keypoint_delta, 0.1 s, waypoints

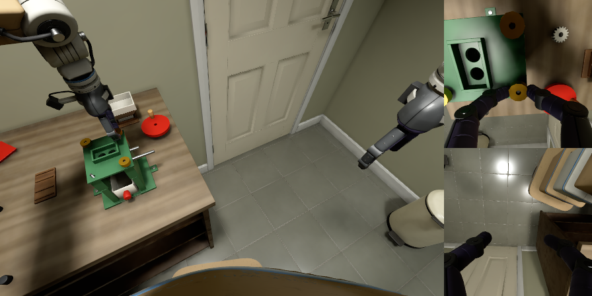R 300 315 219, 0 100 0, -89 0 -46, 69, tips 0 -43 146, 0 42 147. L -286 414 363, 0 100 0, -42 0 91, 17, tips 0 18 145, 0 -16 146. Base. Camera 571, 0 80 59, 100 0 0

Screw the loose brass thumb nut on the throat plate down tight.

R500500499504499503496499499t500500501i500500500 L500499501523499488479499511t500472485i500541473 B500500500
